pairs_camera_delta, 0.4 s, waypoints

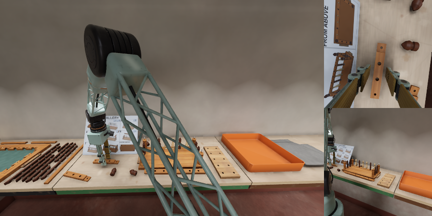R -398 359 764, 0 94 34, -3 34 -94, 50. Base. Head -21 20. Camera 1482, 0 -94 -34

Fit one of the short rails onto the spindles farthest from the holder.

position x=+0 y=+8 z=+3 rotation rx=+0.1 ry=-0.1 rz=+0.0 | base forward=+0 left=+0 turn_left=+0.0
